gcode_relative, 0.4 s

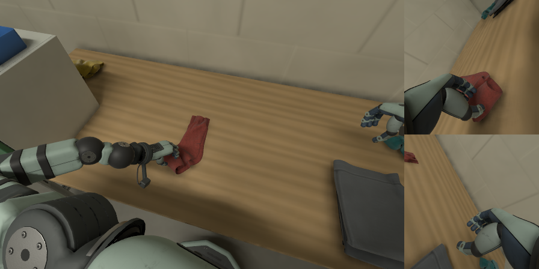R 575 -236 253, -1 0 -100, 90 43 -1, 36, tips 13 15 104, 18 63 106, 3 63 105, -11 64 102. L 355 273 51, 15 -6 -99, -90 40 -16, 27, tips 13 -20 104, 18 -60 105, 3 -60 105, -11 -59 102. Base. Head 26 54. Camera 118 32 651, 52 25 -82, 43 -90 0

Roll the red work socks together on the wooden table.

T1 G91 G1 X0.0 Y0.0 Z0.0 A0.0 B0.0 C0.0 S35.8
T2 G91 G1 X-0.6 Y-0.1 Z-17.9 A-0.4 B-0.8 C0.6 S21.9
T2 M100 (thumb) 0.1 -1.6 -0.5
T2 M100 (index) 0.0 1.9 -0.5
T2 M100 (middle) -0.1 2.9 -0.5
T2 M100 (ring) 0.0 0.9 0.0
